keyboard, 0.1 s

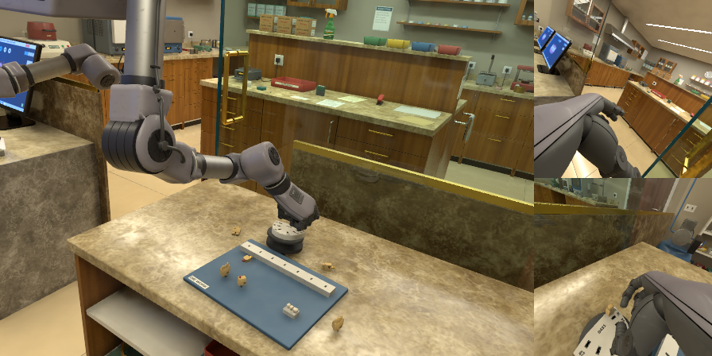R 119 494 897, -1 93 37, 97 10 -22, 12, tips 15 28 108, 23 65 110, 5 44 74, -11 40 66, -27 38 59. L -346 270 1293, 74 47 47, 52 3 -85, 96, tips 15 12 123, 26 -105 124, 5 -106 125, -16 -106 122, -40 -102 103. Base. Camera 580, 3 39 92, 100 -9 0

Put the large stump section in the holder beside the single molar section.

R> a1 s1 q4 l1 x1
